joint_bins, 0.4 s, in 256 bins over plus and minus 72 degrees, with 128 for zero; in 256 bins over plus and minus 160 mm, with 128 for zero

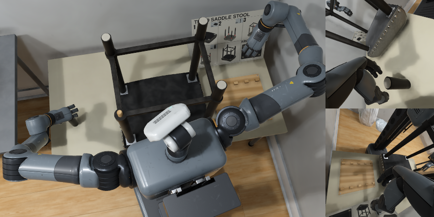R joints 102 110 -125 80 -56 83 32, 416 -549 372, 27 -25 -93, -52 78 -36, 53, tips 17 12 123, 27 81 124, 6 81 124, -16 82 121. L joints 60 81 -117 86 15 32 9, 511 376 131, 41 2 -91, -4 100 0, 53, tips 17 -12 123, 27 -81 125, 6 -81 125, -16 -81 121. Torso joints 538. Base. Camera -111 105 1550, 32 -12 -94, -37 -93 0

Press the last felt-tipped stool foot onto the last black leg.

128 128 128 128 128 128 128 140 128 128 128 128 128 128 128 128 128 128 128 128 122 120 128 121 137 129 119 105 129 119 128 128 133 128 128 131 129 129 133 128 127 128 128 128
